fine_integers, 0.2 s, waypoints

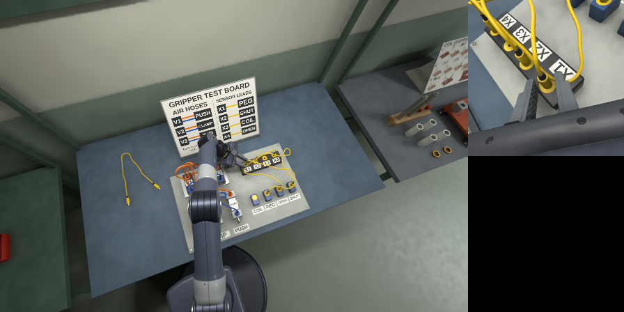R 554 -316 59, -37 -65 -67, -87 49 0, 25. Base. Camera 209 -102 1086, 35 -16 -92, -34 -94 3
55432,-31560,5864,11882,-20391,5257,2524,0,0,0

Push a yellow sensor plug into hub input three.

55987,-30718,6750,11885,-20391,5256,2524,2,11,-1
